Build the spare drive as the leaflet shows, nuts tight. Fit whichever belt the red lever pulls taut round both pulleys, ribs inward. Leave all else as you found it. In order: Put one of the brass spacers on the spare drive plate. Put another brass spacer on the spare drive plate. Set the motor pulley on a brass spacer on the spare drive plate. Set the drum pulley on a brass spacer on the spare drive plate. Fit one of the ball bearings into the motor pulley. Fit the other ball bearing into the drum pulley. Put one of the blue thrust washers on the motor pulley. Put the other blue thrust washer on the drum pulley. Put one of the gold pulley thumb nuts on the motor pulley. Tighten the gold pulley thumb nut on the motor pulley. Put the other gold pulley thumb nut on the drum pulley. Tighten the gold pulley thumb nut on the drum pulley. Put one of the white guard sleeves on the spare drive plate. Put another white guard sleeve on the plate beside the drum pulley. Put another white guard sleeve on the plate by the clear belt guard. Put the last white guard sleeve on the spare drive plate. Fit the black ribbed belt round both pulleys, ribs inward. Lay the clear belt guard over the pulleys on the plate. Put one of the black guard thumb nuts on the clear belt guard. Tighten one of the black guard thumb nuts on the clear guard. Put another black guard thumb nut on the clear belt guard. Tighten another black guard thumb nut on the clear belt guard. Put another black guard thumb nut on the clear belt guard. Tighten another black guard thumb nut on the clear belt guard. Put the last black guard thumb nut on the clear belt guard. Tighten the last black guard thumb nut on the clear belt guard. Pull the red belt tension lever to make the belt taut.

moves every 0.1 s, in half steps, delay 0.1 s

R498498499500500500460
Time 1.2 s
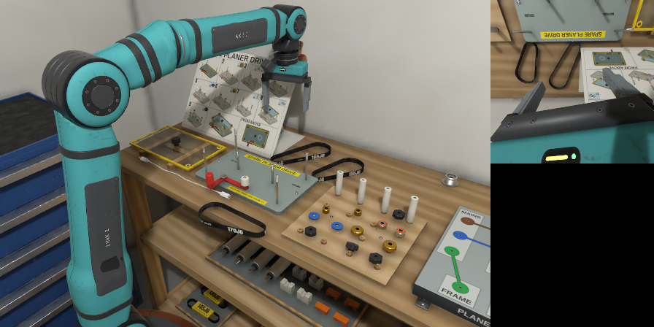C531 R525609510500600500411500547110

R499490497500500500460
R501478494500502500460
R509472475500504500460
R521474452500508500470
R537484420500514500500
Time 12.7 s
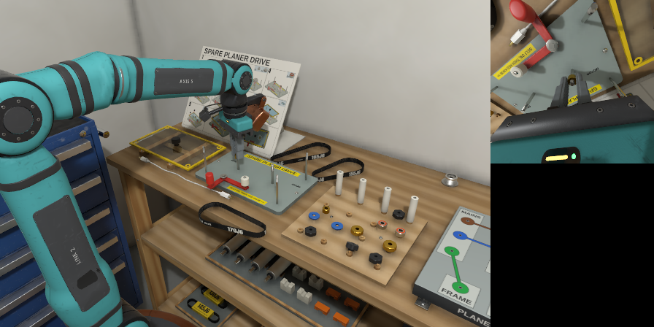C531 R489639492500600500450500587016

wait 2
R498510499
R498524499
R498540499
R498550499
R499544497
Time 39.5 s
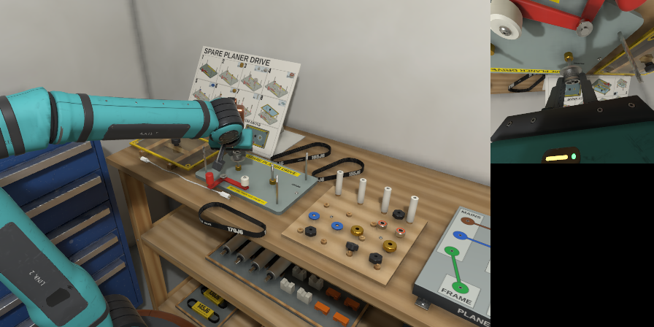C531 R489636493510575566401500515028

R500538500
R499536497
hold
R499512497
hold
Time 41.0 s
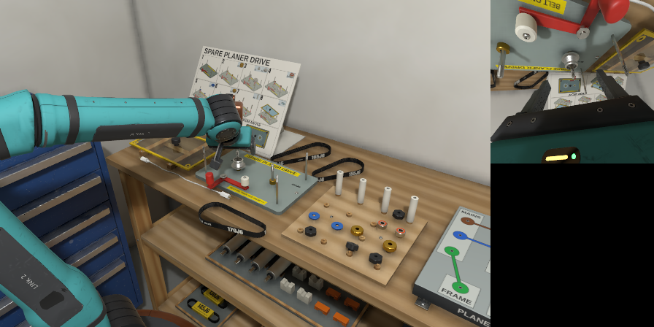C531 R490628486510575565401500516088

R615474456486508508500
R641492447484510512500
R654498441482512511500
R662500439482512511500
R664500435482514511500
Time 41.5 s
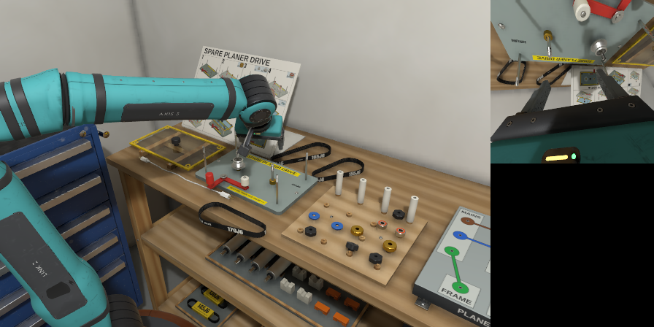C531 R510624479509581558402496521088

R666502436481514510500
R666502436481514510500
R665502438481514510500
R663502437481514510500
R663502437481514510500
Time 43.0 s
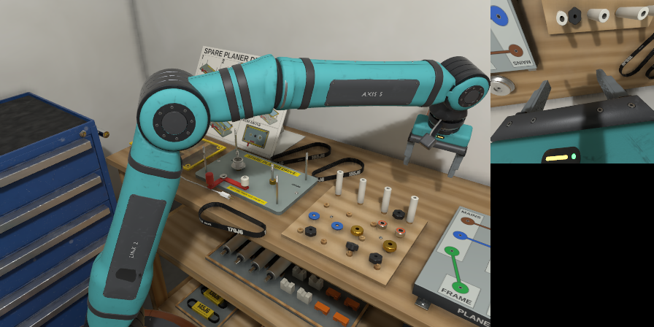C531 R607625443503597522414491550088

R660500438479516504500
R656500437479516504500
R652500440482514503500
R639506446482512503500
R627516451485512503500
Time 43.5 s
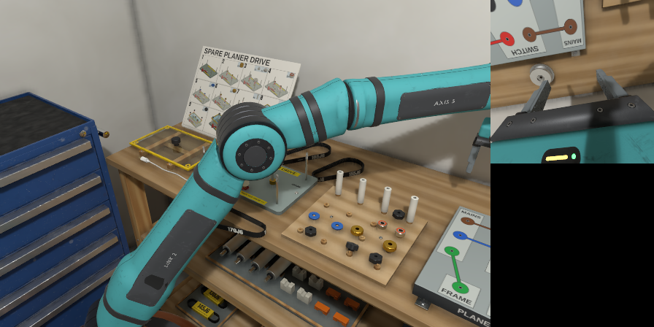C531 R638625432501600508420496559088

R599542460487510502500
R569570473490506501500
R536582486
R515574495
R504554498
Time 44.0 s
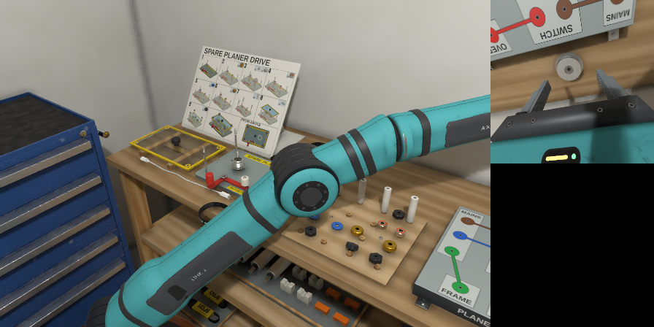C531 R658636424499600500423499564088

R498528499
hold
hold
hold
hold
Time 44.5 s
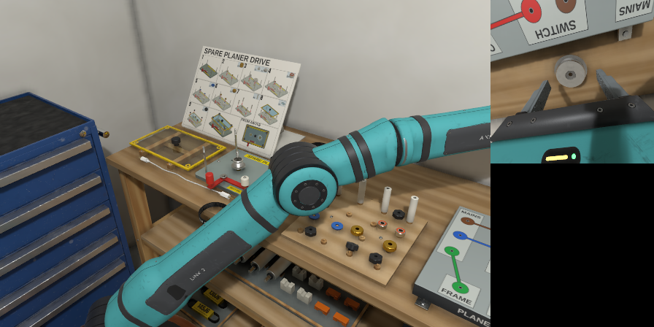C531 R658641424500600500423500564088

hold
hold
R496496500
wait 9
R501510498
R504526498501502498500
R506540497
R504542498
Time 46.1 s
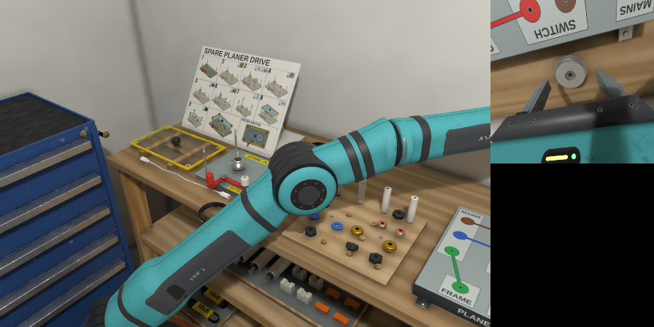C531 R658643424500600500423500564088

R501528498
R498514499
hold
hold
hold
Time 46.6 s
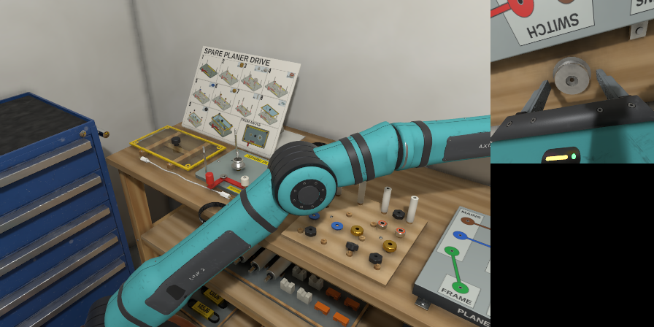C531 R659649424500600500424500565088

R498496499498500499460
R498496499500500500460
R498496499500500500460
R497496498500500500460
R497496498500500500490
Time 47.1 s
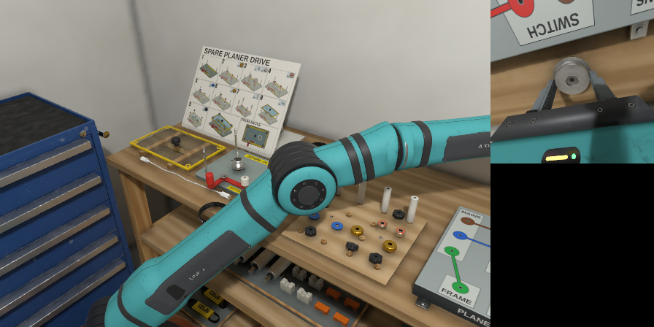C531 R659649424500600500424500565063

R496496500500500500490
R497496501500500500490
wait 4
R497478498
R497456498
R494412499
R485376503
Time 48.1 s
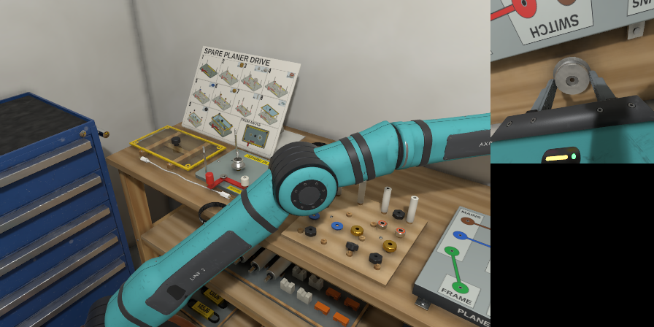C531 R659646424500600500424500565063

R457358515500496500500
R423362525500494500500
R391396537500492500500
R370434541500492500500
R357468545500492500500
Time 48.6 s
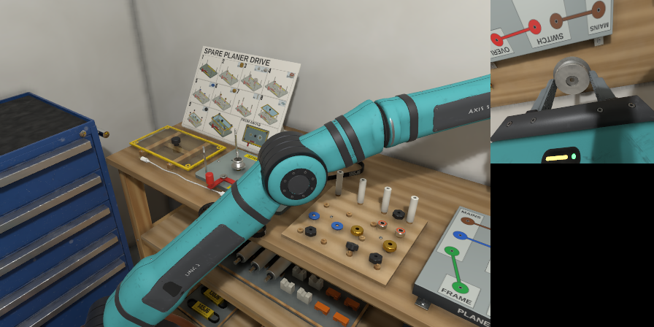C531 R646622429500600500422500562063

R345486549500490500500
R335494555500488500500
R326496557500488500500
R324496558500488500500
R324496558500488500500
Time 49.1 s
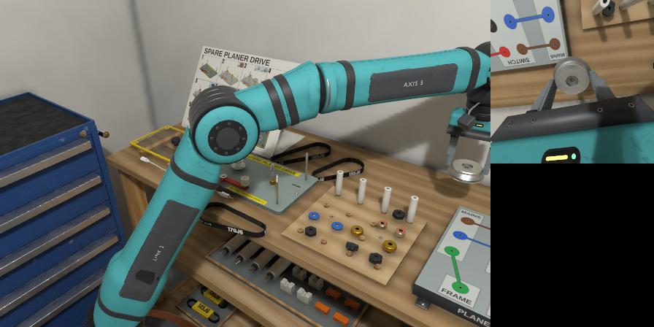C531 R615621439500600499417501556063

R324496558502488501500
R325496556502488501500
R325496556502488501500
R325496556500488500500
R324496558500488500500
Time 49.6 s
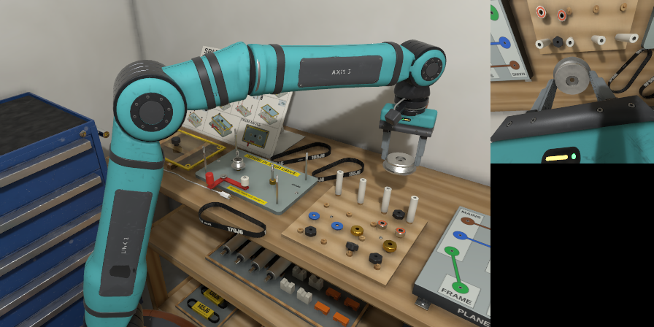C531 R581621450501600499413501549063

R325496559500488500500
R325496559502488501500
R326496557502490501500
R326496557502490501500
R325496559502488501500
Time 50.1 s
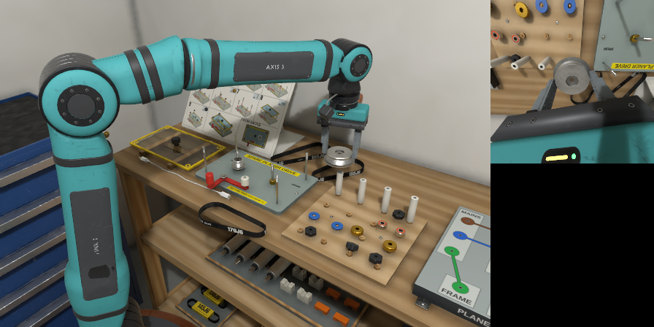C531 R547621461501600500409501542063

R329496556502488501500
R335496555499488502500
R357500547499490502500
R389510537
R429524524502496501500
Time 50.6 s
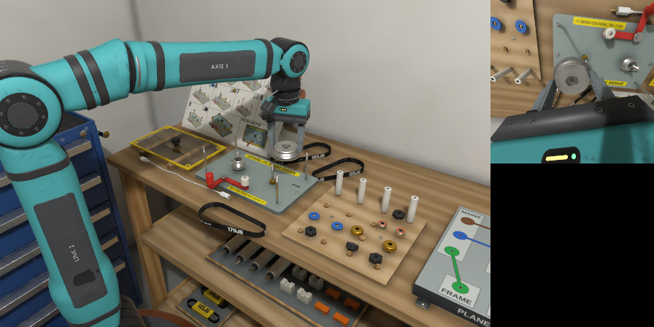C531 R519621471501600499407501536063

R463536513
R484538504
hold
hold
R498500499
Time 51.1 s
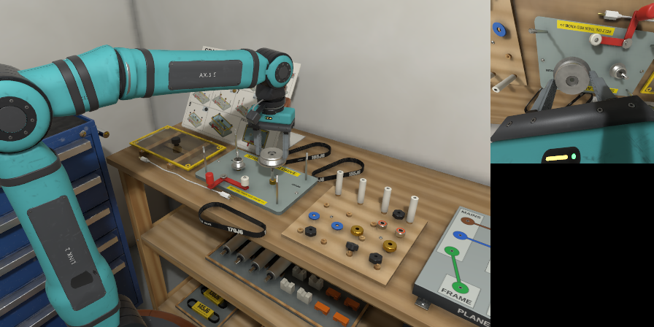C531 R513628473500600500406500535063

hold
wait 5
R499506497
R499514497
R499522497
R499526497
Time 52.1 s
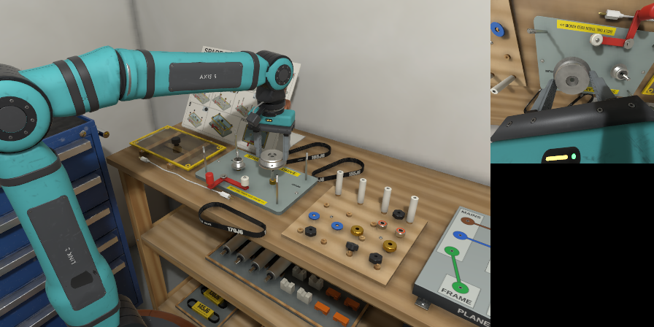C531 R513629473500600500406500535063

R499528497
R499536497
R500528500
R499514502
hold
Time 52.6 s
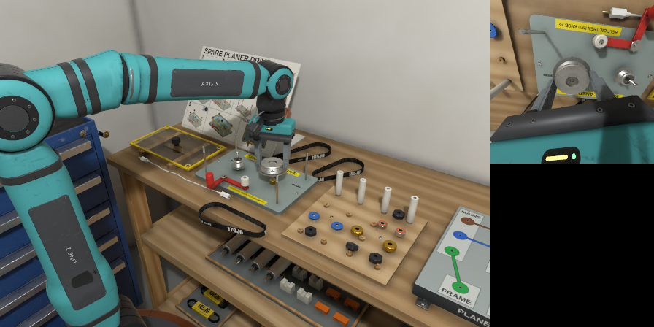C531 R513635472500600500406500535063

R497500501
R497500501
R498500499
hold
hold
R500502500
hold
R500504500
R499506502
hold
hold
R499500502
R500496500
R498494499
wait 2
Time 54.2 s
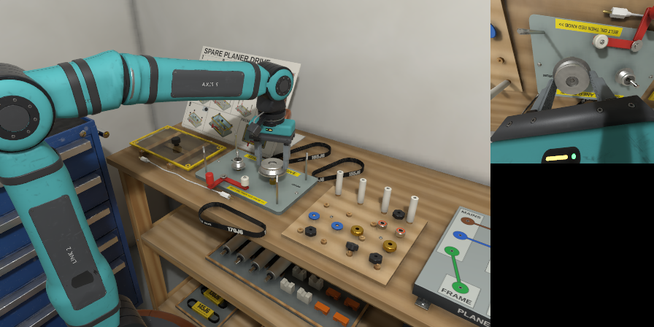C531 R513635472500600500406500535063

R500496500506500497500
R500498500510500494500
R499500502512500495500
R497500501
R497500501
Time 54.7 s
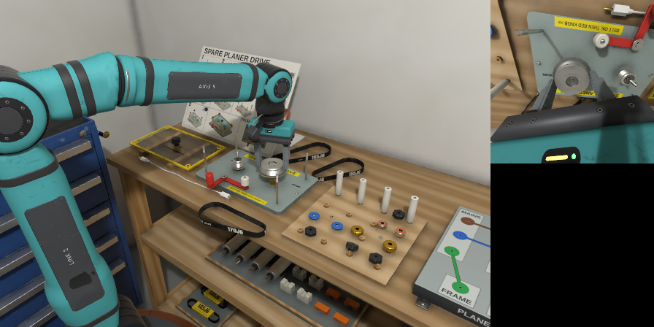C531 R513636473502600505406500535063

hold
R498498499
R499498497
hold
R501498498
R500498500
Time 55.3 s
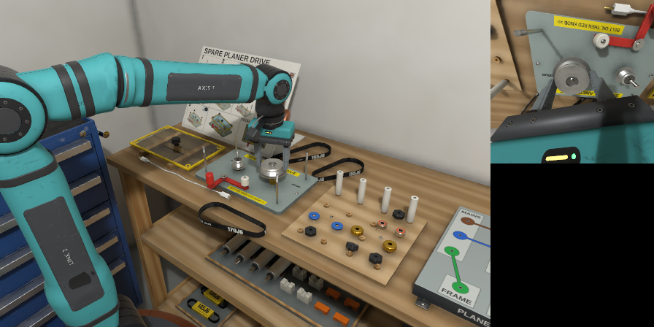C531 R513636472502600505406500535063

hold
R499498502
hold
R497498501
hold
R498500499
R498500499
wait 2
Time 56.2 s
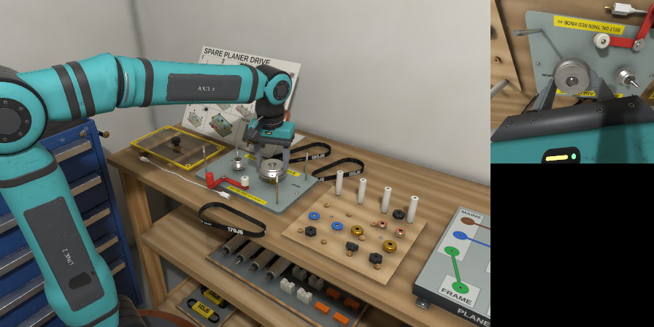C531 R513637473502600505406500535063

R498498499
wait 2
R498514499
R498528499
R498538499
R498534499
